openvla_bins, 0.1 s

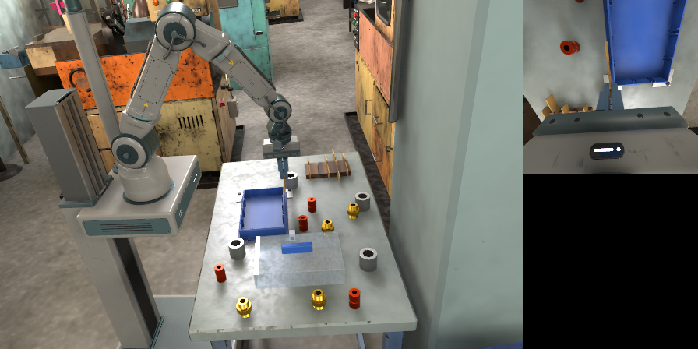R 70 0 1336, 11 85 51, -99 8 8, 2. Base. Camera 796, -11 -85 -52

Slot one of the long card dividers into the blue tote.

115 136 118 127 128 128 1 128 128 128
